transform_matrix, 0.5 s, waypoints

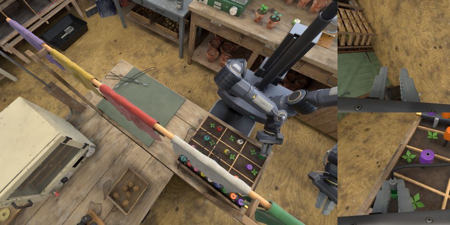R 413 178 134, 65 38 -66, 50 -86 0, 11. L 534 396 270, 69 38 -62, -52 -35 -78, 19. Base. Camera 780 -125 1018, -27 -26 -92, -60 80 -5
right matrix: 0.570 0.505 0.649 0.413 0.329 -0.863 0.383 0.178 0.753 -0.004 -0.658 0.134; gripper: 0.011
left matrix: 0.513 -0.515 0.687 0.534 -0.857 -0.351 0.377 0.396 0.046 -0.782 -0.622 0.270; gripper: 0.019
base: 0.000 0.000 0.000

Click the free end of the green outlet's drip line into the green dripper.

right matrix: 0.575 0.504 0.644 0.413 0.331 -0.864 0.380 0.178 0.748 -0.006 -0.664 0.133; gripper: 0.026
left matrix: 0.513 -0.516 0.686 0.534 -0.857 -0.351 0.377 0.396 0.046 -0.782 -0.622 0.270
